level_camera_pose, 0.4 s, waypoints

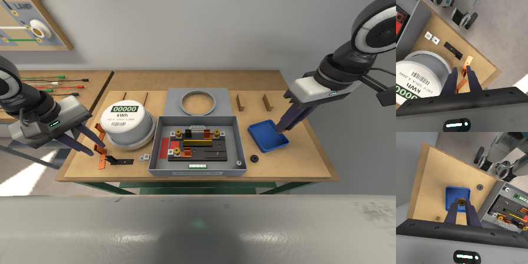R 267 335 234, 0 100 1, -96 0 -27, 22. L -334 387 188, 0 100 -1, -67 0 -74, 28. Base. Head 0 57. Camera 476, 0 84 54, 100 0 0
R567584309500600501404500473022 L416597297500600499433500426028 B500500500 E500500

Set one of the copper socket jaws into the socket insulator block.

R567584309500600500404500473000 L411598301500600500405500470028 E500499
